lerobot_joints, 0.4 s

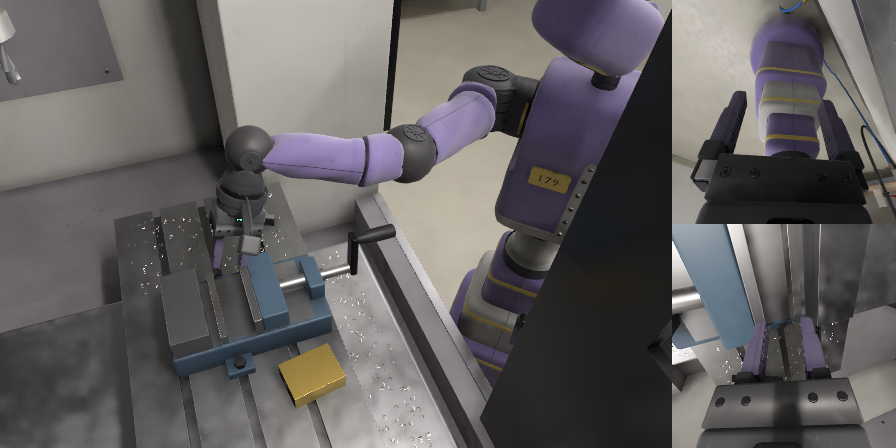R joints 102 8 78 49 -75 -86 -104, 473 -413 579, 34 -11 -94, 67 -67 32, 30. L joints 30 20 -50 118 36 -116 62, 273 50 362, 0 0 -100, 0 -100 0, 68. Torso joints 352. Camera 861 -51 1210, -61 -29 -74, -44 90 0
{"right_j1.pos": 102.1, "right_j2.pos": 8.4, "right_j3.pos": 78.2, "right_j4.pos": 49.4, "right_j5.pos": -74.9, "right_j6.pos": -86.5, "right_j7.pos": -104.1, "right_grip.pos": 43, "left_j1.pos": 30.3, "left_j2.pos": 20.4, "left_j3.pos": -49.5, "left_j4.pos": 118.2, "left_j5.pos": 35.8, "left_j6.pos": -115.7, "left_j7.pos": 61.6, "left_grip.pos": 100, "t1.pos": 352.3}

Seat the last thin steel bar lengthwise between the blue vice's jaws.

{"right_j1.pos": 101.0, "right_j2.pos": 5.3, "right_j3.pos": 77.7, "right_j4.pos": 57.7, "right_j5.pos": -75.5, "right_j6.pos": -87.0, "right_j7.pos": -99.5, "right_grip.pos": 43, "left_j1.pos": 30.3, "left_j2.pos": 20.4, "left_j3.pos": -49.5, "left_j4.pos": 118.3, "left_j5.pos": 35.8, "left_j6.pos": -115.7, "left_j7.pos": 61.6, "left_grip.pos": 100, "t1.pos": 352.3}
